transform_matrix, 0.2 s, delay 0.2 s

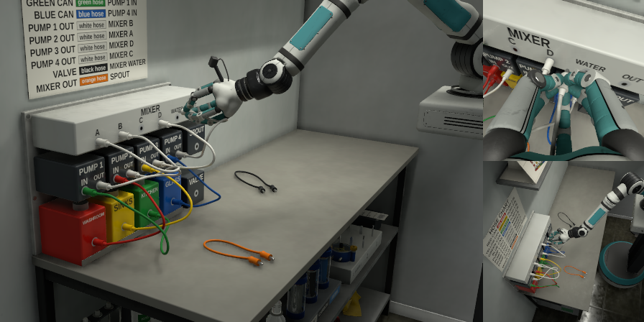R 714 427 328, 88 21 -43, -14 -74 -65, 11, tips 0 -12 146, 13 -4 146, 8 10 146, -7 13 146, -14 -5 146. Base. Camera -110 1666 641, 45 -84 -29, -88 -48 3
matrix: 0.457 -0.138 0.879 0.714 -0.634 -0.744 0.213 0.427 0.624 -0.654 -0.427 0.328; gripper: 0.011; thumb: 0.000 -0.012 0.146; index: 0.013 -0.004 0.146; middle: 0.008 0.010 0.146; ring: -0.007 0.013 0.146; little: -0.014 -0.005 0.146
base: 0.000 0.000 0.000

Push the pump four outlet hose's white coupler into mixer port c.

matrix: 0.426 -0.130 0.896 0.715 -0.551 -0.822 0.143 0.460 0.718 -0.554 -0.421 0.334; gripper: 0.021; thumb: 0.000 0.013 0.127; index: -0.021 0.007 0.117; middle: -0.012 -0.017 0.118; ring: 0.012 -0.018 0.117; little: 0.019 0.006 0.118
base: 0.000 0.000 0.001
